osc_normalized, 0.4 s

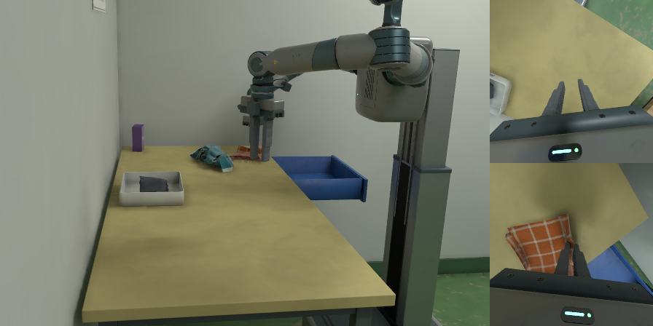R 419 -609 152, 0 -1 -100, -77 -63 0, 10. L 586 390 358, 0 0 -100, -58 82 0, 34. Base. Camera 875 1852 708, -16 -96 -24, -99 16 4

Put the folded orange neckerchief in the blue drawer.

[-0.435, 0.053, -0.006, -0.002, -0.001, -0.737, 0.91, -0.002, 0.000, 0.001, 0.000, 0.000, 0.000, 0.47, 0.000, 0.000, 0.000]
